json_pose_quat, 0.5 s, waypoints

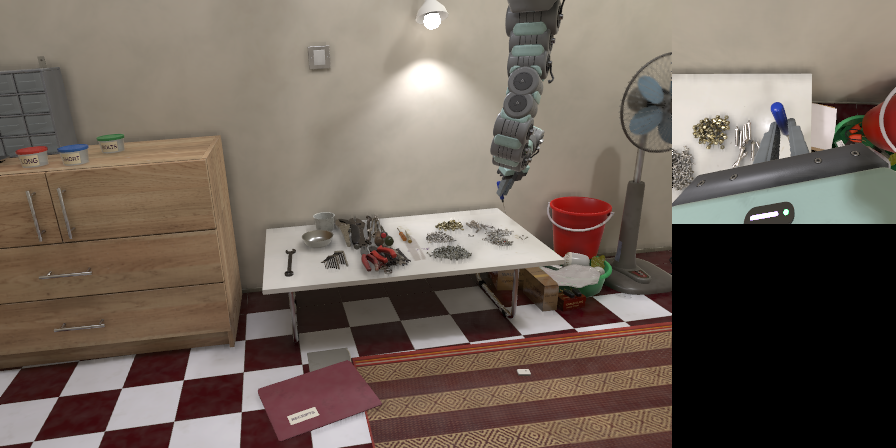R 465 -89 430, 46 13 -88, 27 -96 0, 16. Base. Camera -1466 756 1065, 94 -7 -34, -10 -99 -6
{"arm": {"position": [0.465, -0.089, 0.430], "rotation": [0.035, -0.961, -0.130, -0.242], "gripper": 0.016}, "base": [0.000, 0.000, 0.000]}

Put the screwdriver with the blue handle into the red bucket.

{"arm": {"position": [0.465, -0.091, 0.431], "gripper": 0.000}, "base": [0.001, -0.136, 0.000]}
